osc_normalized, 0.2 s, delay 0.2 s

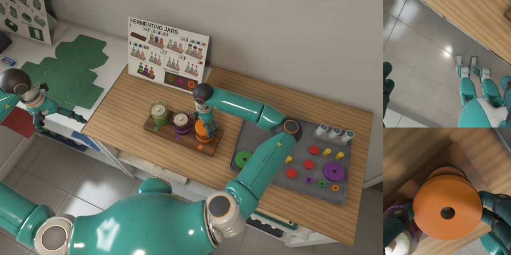R 421 -232 134, -1 -1 -100, -92 -39 1, 71, tips 0 -44 145, 12 43 146, -12 45 146. L 396 273 340, 0 0 -100, 0 -100 0, 126, tips 0 75 145, 12 -74 147, -12 -74 147. Base. Camera -73 -181 1088, 46 1 -89, -11 -99 -7

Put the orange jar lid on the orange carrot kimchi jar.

[-0.005, -0.002, -0.008, -0.008, 0.005, -0.540, 0.11, 0.000, 0.000, 0.000, 0.000, 0.000, 0.000, 0.000, 0.000, 0.000, 0.000, 0.000, 0.000, 0.000, 0.000, 0.000, -1.00, 0.000, 0.000, 0.000, 0.000, 0.000, 0.000, 0.000, 0.000, 0.000, 0.000, 0.000, 0.000]
